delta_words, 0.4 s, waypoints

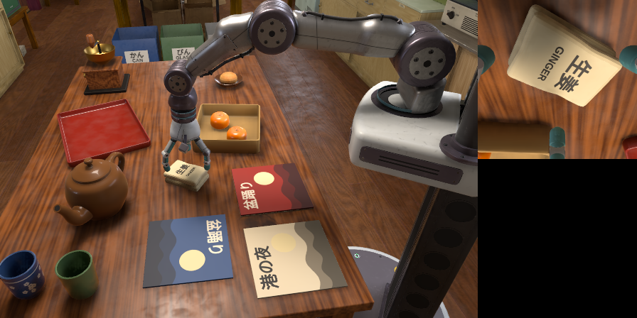R -141 566 763, -3 100 1, -90 -3 42, 100, tips 0 -57 123, 49 28 123, -49 28 123. Camera 636, -1 60 80, 100 1 0

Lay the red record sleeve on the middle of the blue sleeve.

R right 19 up 3 near 13 tipaway 2 ccw 24 tipleft 5 open 20t500488500i511506500m489506500
